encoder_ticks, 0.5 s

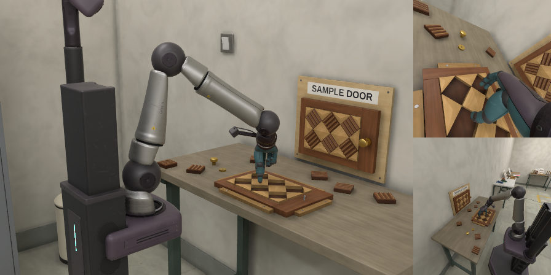R joints 13 15 -19 109 51 58 -104, 463 -96 849, 0 1 -100, 71 70 1, 66, tips 15 6 125, 24 88 126, 7 88 125, -10 40 66, -22 39 59. Torso joints 495. Base. Camera -620 -1150 1377, 61 75 -26, 78 -63 0
2194,2223,1828,3287,2628,2710,860,66,15,6,125,24,88,126,7,88,125,-10,40,66,-22,39,59,495,0,0,2048

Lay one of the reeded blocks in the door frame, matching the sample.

2080,2260,1881,3186,2603,2638,1056,69,15,5,125,24,89,126,7,89,125,-10,40,66,-22,39,59,494,0,0,2048
